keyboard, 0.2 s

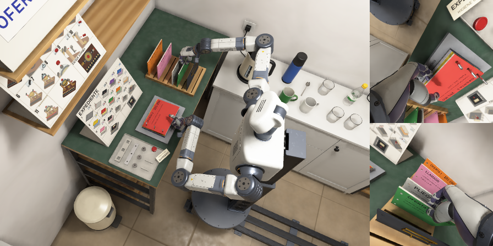R 151 1551 1215, 0 100 0, -93 0 38, 0, tips 15 40 123, 23 53 125, 6 53 125, -10 41 59, -21 39 54. L 82 1631 859, -70 30 65, -28 -95 14, 39, tips 15 -20 125, 23 -73 125, 6 -76 125, -10 -40 66, -21 -39 59. Camera 1703, 9 89 45, 100 -10 0

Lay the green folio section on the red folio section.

R> r24 L> d13 r3 s6 z12 middle 0 0 1
